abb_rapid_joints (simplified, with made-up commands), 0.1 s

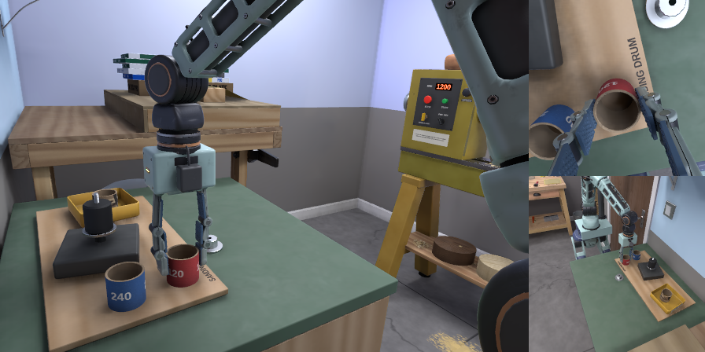R joints 15 29 33 103 -19 54 -154, 502 88 55, 0 0 -100, 0 -100 0, 52. Torso joints 299. Base. Camera 13 257 347, 80 -53 -28, -54 -84 5
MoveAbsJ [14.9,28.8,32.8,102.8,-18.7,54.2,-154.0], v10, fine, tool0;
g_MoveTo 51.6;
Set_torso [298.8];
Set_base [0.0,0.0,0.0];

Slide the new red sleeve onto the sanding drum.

MoveAbsJ [15.2,28.2,33.1,102.5,-18.4,55.0,-154.3], v30, fine, tool0;
g_MoveTo 48.6;
Set_base [0.1,0.1,0.0];
